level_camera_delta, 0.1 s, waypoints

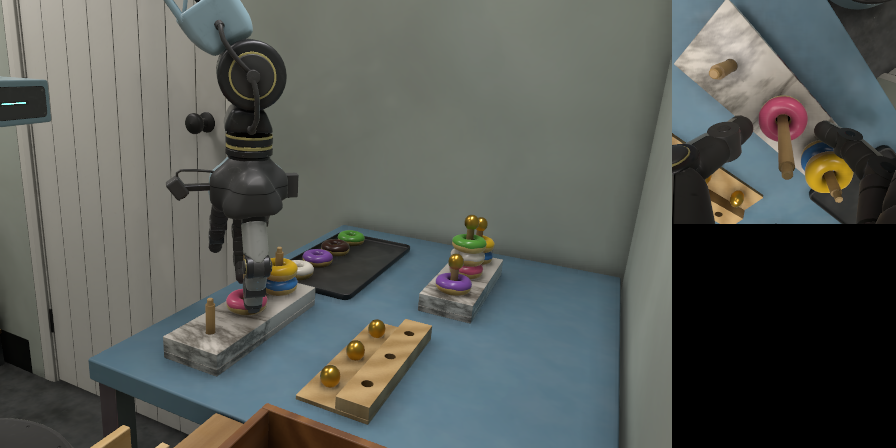R -108 294 698, -1 100 4, -31 -4 95, 62, tips 0 -44 176, 30 121 160, 0 42 178, -30 119 161. Camera 367, 1 28 96, 100 -5 0

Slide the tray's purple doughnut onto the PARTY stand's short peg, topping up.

R500460500500501500501t500499500i500504497m500500500r500505497
